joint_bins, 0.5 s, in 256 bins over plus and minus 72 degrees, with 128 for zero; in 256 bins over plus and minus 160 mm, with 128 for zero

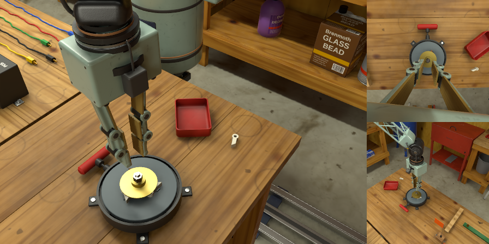R joints -37 40 93 2 47 135, 685 505 162, -2 1 -100, -99 15 2, 26. Torso joints 151. Camera 963 853 660, -55 -45 -70, -62 78 -1

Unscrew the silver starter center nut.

128 129 128 127 127 129 38 128
